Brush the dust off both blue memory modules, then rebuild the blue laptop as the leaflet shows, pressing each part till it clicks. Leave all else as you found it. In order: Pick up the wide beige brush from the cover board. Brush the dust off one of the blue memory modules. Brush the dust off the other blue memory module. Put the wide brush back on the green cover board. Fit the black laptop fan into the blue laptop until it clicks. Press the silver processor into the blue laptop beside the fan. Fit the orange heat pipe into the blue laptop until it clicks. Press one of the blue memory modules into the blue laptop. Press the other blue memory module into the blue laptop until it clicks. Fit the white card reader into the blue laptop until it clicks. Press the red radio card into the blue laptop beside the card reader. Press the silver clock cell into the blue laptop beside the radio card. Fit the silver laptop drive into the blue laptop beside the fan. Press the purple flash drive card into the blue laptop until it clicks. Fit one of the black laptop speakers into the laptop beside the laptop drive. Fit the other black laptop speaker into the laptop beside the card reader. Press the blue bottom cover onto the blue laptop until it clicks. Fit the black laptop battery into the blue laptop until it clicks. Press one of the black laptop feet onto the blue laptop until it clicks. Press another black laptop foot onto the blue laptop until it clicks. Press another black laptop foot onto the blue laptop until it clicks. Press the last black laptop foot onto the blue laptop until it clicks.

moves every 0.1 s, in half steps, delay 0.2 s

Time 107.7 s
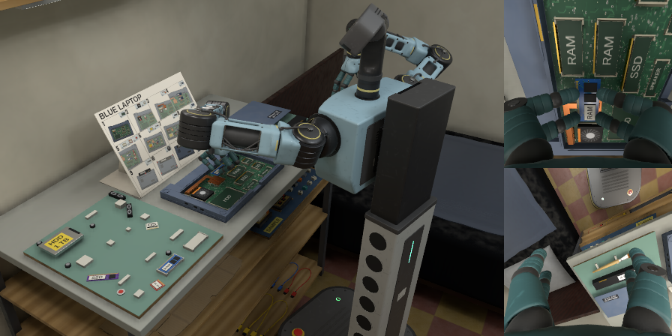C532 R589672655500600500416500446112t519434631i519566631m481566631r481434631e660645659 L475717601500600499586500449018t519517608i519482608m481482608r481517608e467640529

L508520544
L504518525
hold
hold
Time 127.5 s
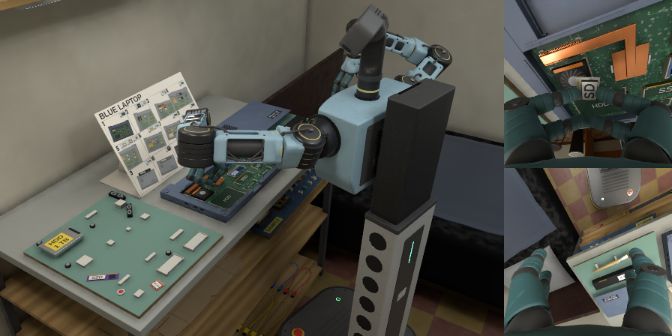C532 R589672655500600500416500446112t519434631i519566631m481566631r481434631e660645659 L474716578509598480588501547016t519516609i519483609m481493605r481507605e467642512

L618502619502618496500e517486658
L612502611502614496500
L599504598502606496500
L587506585503594498500
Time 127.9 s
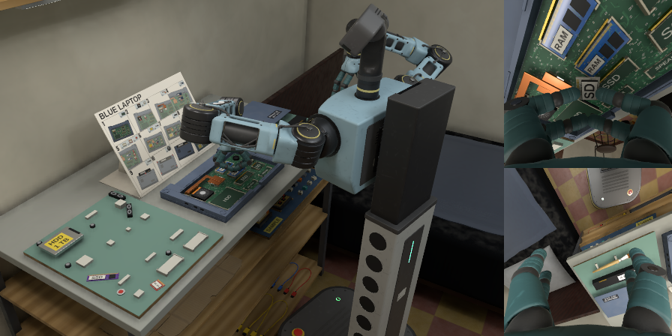C532 R589672655500600500416500446112t519434631i519566631m481566631r481434631e660645659 L489716594499597478600500496016t519516609i519483609m481493605r481507605e468640536

L570512570503572498500
L557516555502552499500
L538520537502530499500
L523520520t500494497i500510494m500499500r500500501
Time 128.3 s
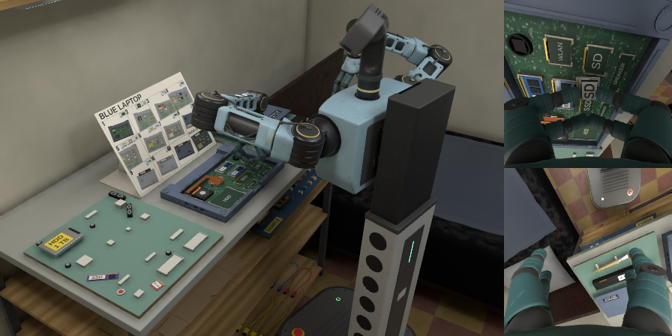C532 R590672655500600500416500446112t519434631i519566631m481566631r481434631e660645659 L501717607490598480588500453016t519516609i519483609m481493605r481507605e474641551

L510516507t500496498i500507496m500497502r500502502
Lr500503502
hold
hold
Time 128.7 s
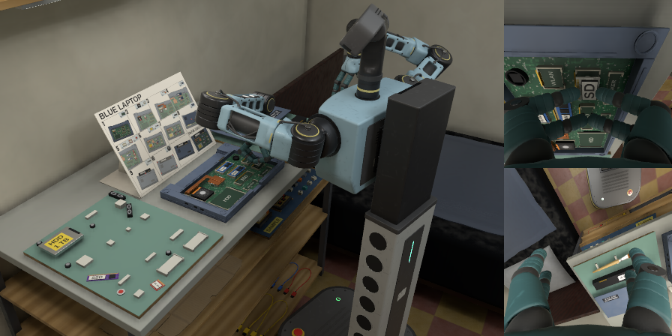C532 R590672655500600500416500446112t519434631i519566631m481566631r481434631e660645659 L503720609490598481586499449016t519516609i519483609m481491606r481508606e475642555

Lt500496498
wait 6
L498502497
L498506497
L498510497
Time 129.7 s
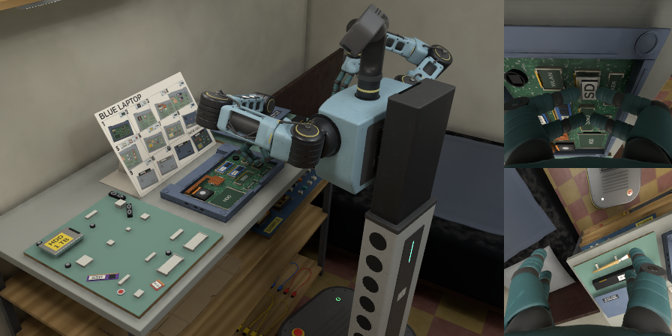C532 R590672655500600500416500446112t519434631i519566631m481566631r481434631e660645659 L503720609490598481586499449016t519516609i519483609m481490607r481510607e475643555

L499512498500502500500
L499514498
L500514497e503504508
L500514497e503504508
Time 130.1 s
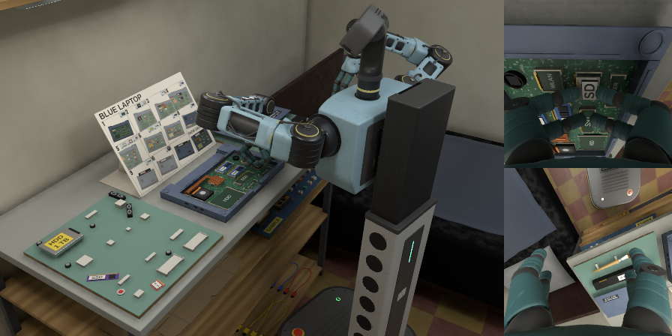C532 R590672655500600500416500446112t519434631i519566631m481566631r481434631e660645659 L503722609489598481586499449016t519516609i519483609m481490607r481510607e475643555

L500514497e502500503
L500516497
L499520498t500495498m500501500r500499500
L499522498i500508496m500501499r500498499
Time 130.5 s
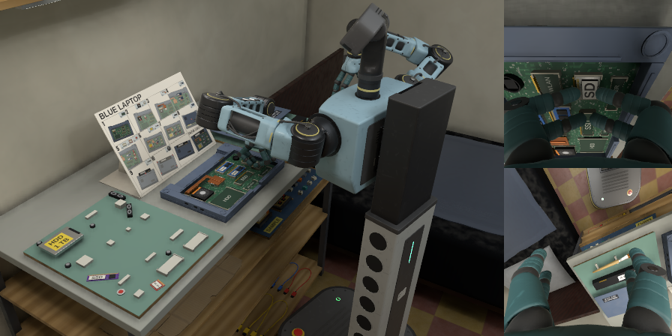C532 R590672654500600500416500446112t519434631i519566631m481566631r481434631e660645659 L503723609490598482586500448016t519516609i519483608m481490607r481510607e475643555

Lt500494498i500509497m500502499
Lt500494497i500510496m500502498r500497498
Lt500493497m500503498r500497498
hold
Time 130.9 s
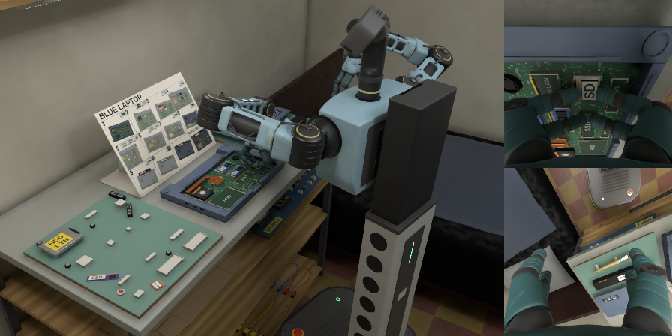C532 R590672654500600500416500446112t519434631i519566631m481566631r481434631e660646659 L503723609490598483586500448017t519516608i519483608m481492606r481508606e475644555

Li500510496r500499499
hold
Lt500494498i500508497m500501500
L499508498t500498499i500503499m500501500
L498494497t500501500i500499500m500499500r500501500
L492474489497502502500t500503500i500497500m500497500r500503500
L482452473498504501500t500505500i500494500m500495500r500505500
L463446441498512501500t500504500i500497500
